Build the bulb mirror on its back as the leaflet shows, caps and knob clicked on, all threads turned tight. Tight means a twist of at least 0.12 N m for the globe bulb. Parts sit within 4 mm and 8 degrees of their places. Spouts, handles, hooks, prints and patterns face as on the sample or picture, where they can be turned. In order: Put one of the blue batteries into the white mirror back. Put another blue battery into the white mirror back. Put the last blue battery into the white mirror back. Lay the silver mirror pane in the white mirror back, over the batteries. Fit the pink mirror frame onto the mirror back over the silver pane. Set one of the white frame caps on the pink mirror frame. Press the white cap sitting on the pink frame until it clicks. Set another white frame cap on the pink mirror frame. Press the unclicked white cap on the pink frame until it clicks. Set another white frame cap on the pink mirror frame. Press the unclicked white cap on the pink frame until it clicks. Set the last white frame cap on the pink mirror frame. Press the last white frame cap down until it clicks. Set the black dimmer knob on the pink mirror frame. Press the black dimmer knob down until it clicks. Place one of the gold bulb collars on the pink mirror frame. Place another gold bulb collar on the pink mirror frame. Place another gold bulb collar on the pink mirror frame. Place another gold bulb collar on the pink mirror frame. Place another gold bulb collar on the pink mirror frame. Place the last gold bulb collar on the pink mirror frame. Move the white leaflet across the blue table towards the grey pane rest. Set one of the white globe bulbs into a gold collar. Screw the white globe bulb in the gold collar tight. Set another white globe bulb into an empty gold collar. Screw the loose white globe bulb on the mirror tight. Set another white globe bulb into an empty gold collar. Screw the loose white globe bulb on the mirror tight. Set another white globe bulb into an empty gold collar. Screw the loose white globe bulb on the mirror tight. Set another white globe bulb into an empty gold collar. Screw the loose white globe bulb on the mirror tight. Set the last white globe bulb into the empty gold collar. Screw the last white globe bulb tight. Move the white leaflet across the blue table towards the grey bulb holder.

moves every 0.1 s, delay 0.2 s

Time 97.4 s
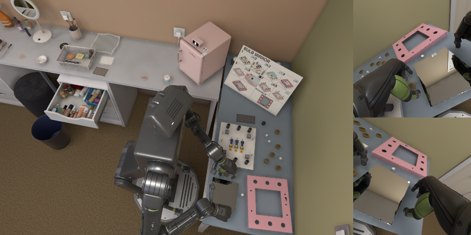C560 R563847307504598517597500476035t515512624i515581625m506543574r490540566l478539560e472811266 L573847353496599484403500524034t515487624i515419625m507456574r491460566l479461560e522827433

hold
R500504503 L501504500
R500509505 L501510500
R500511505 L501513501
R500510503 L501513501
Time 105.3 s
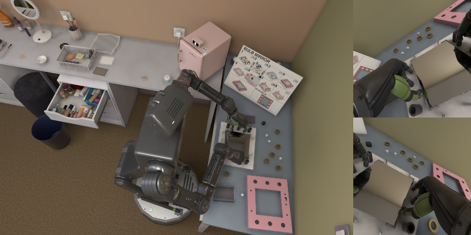C560 R590850382505598520598499479037t521511625i515583625m506543574r490540566l478539560e529814309 L600850428497599485402501521037t520489624i516418626m506457575r491460566l479461560e516796486

R499484500 L500483499
R499489499 L499488499
R499494499 L499494500
R499497499 L499497500
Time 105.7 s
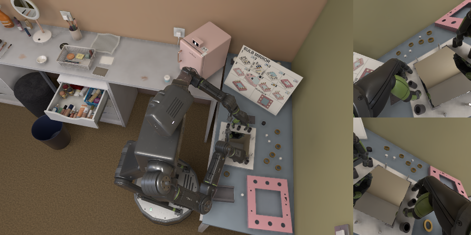C560 R590844382505598520598499479037t515511625i515583625m506543574r490540566l478539560e532812309 L600844428497599485402501521037t515489624i515418625m506456574r491460566l479461560e517793488

hold
hold
hold
hold
hold
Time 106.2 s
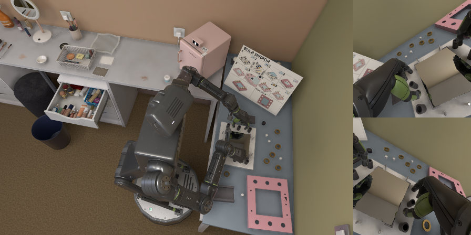C560 R591841382505598520598499479037t515511625i515583625m506543574r490540566l478539560e532812309 L600842428497599485402501521037t515488624i515418625m506456574r491460566l479461560e517792489

R498499498 L498498498
L498498497
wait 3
R499493500 L499492500
R499487500 L497485500500502500500
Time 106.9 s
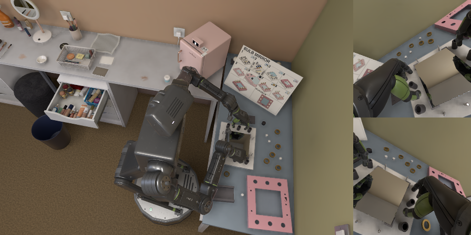C560 R590841381505598520598499479037t515511625i515583625m506543574r490540566l478539560e532812308 L600841428497599485402501521037t515488624i515418625m506456574r491460566l479461560e517793488

R499480499 L491479503501507499500
R498477499 L484478506503511499500
R499480499 L479483508503512499500
R499488499 L477490509503511500500
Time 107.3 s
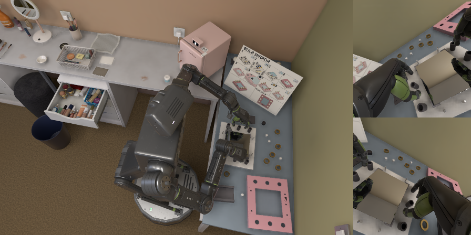C560 R590837381505598520598500479037t515511625i515583625m506543574r490540566l478539560e533811309 L598836428497599485403501526037t515488624i515418625m506456574r491459566l479461560e518788491

R499492499 L476492509502511500500e492457515
R499494499 L476493508502511499500e485471511
L476494507502511499500e475495505
L475494509502511499500e467510501
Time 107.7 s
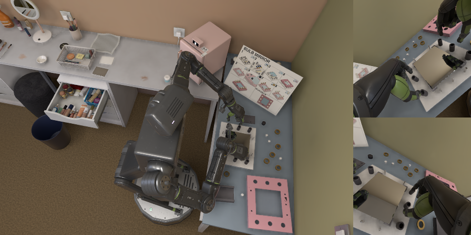C560 R590831381505598520598499479037t515511625i515583625m506543574r490540566l478539560e535809310 L589831432496599490409501542037t515488624i515418625m506456574r491459566l479461560e514770499

R499499500 L472493512503512499500e461513499
L465493514504515498500e453518494
L463492514504516498500e450524488
L465492513503515498500e454526483
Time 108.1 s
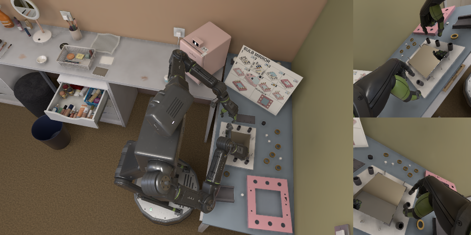C560 R590830381505598520598500479037t515511625i515583625m506543574r490540566l478539560e535809310 L578829436497600494418501557037t515488624i515418625m506456574r491459566l479461560e501772499

L472493510502513498500e465521483
L481495507502510499500e477514488
L490497504e489507493
L496499501501502500500
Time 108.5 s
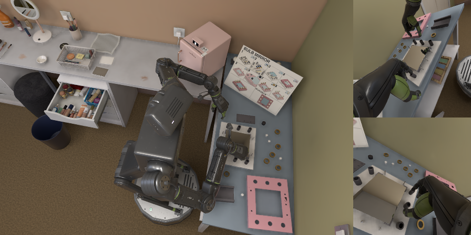C560 R590830382505598520598499479037t515511625i515583625m506543574r490540566l478539560e535809310 L563826442500600499432501574037t515488624i515418625m506456574r491459566l479461560e481782493

hold
hold
hold
hold
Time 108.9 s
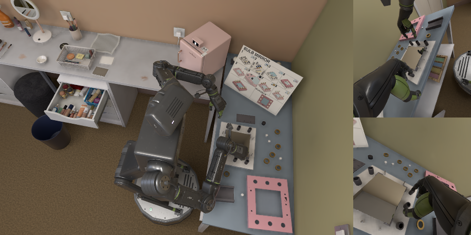C560 R590830382505598520598499479037t515511625i515583625m506543574r490540566l478539560e535809310 L561825443500600500436500577037t515488624i515418625m506456574r491459566l479461560e478783491

hold
hold
L500499499
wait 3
B500501504
B501504516
B502509533
B502513548
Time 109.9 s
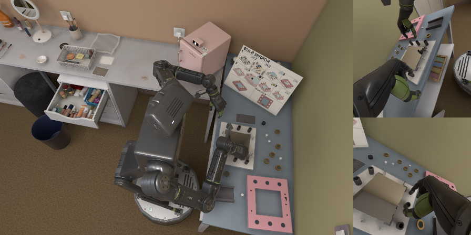C560 R590830382505598520598499480037t515511625i515583625m506543574r490540566l478539560e535809310 L561825443500600500436500577037t515488624i515418625m506456574r491459566l479461560e478783491

B502516559
B503518565
L499499499 B503518568
B502517565
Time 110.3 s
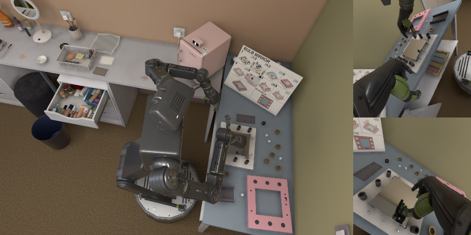C560 R589830401502598520600499493037t515511625i515583625m506543574r490540566l478539560e545809323 L552825458500600500426500568037t515488624i515418625m506456574r491459566l479461560e464783494

L499498497500500500500 B502515557
B502512545
L500499498 B501508530
B501504514
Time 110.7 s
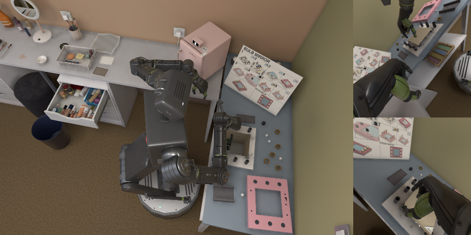C560 R584830429498598520599499512037t515511625i515583625m506543574r490540566l478539560e555809343 L536825477500600500415500552037t515488624i515418625m506456574r491459566l479461560e443783495

B501502510
B503504520
B506508538
B508512553
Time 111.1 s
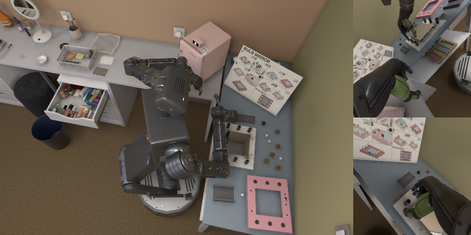C560 R581830437497598520598499518037t515511625i515583625m506543574r490540566l478539560e558809349 L530825483500600500411500546037t515488624i515418625m506456574r491459566l479461560e436783495

B509515563
B509517567
B509516567
B508514563
